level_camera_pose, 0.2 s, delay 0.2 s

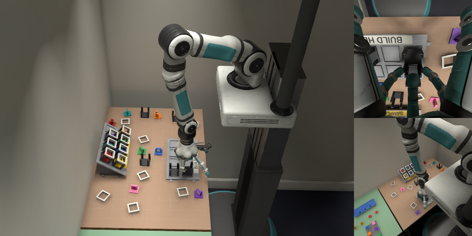R 79 1299 1182, 3 100 0, -81 2 -58, 96, tips 0 -119 127, 111 -36 129, 18 23 148, 12 -17 93, -29 -9 148. Base. Camera 2219, 2 65 76, 100 -3 0
R520825546503600500419502442096t500500500i500500500m500500500r500500500l500500500 B500500500

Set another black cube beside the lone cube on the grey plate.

R520828545504600500418503443082m490492495l511507495
